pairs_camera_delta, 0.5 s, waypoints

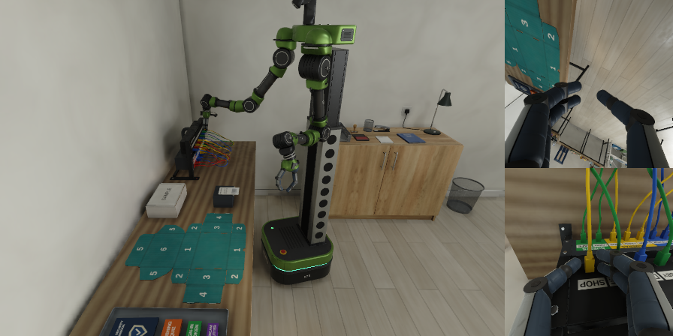R -365 -306 2154, -12 94 33, 8 34 -94, 22, tips 0 -20 146, 12 19 147, -12 20 147. L 157 99 1354, -24 97 4, 93 21 29, 22, tips 0 20 146, 12 -19 147, -12 -19 147. Base. Camera 1706, -1 -89 -46

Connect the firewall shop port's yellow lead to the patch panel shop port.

R: position x=+81 y=-38 z=-16 rotation rx=+0.0 ry=+0.0 rz=+0.1 grip=-1 thumb thumb_x=+0 thumb_y=+0 thumb_z=+0 index index_x=+0 index_y=+0 index_z=+0 middle middle_x=+0 middle_y=+0 middle_z=+0 | L: position x=+0 y=+0 z=+0 rotation rx=+0.0 ry=-0.1 rz=+0.1 grip=-1 thumb thumb_x=+0 thumb_y=+0 thumb_z=+0 index index_x=+0 index_y=+0 index_z=+0 middle middle_x=+0 middle_y=+0 middle_z=+0
